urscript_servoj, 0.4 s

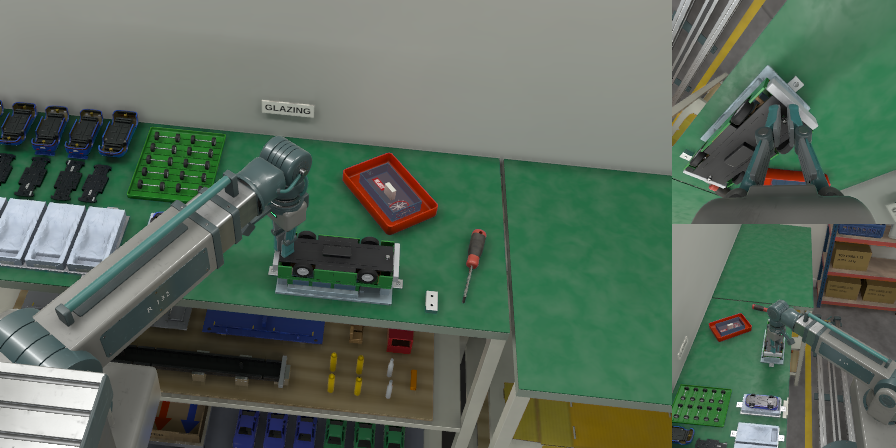R joints 34 93 32 32 0 -93 7, 485 -292 94, 0 0 -100, 66 75 0, 8. Torso joints 599. Base. Camera -562 -425 1337, 67 2 -74, 9 -99 5
servoj([0.5922, 1.6316, 0.032, 0.032, 0.0036, -1.6317, 0.1299])
rq_move(234)
set_torso([0.599])
set_base([0.000, 0.000, 0.0000])

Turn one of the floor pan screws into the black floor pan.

servoj([0.5921, 1.6509, 0.033, 0.033, 0.0033, -1.6514, 0.1301])
rq_move(235)
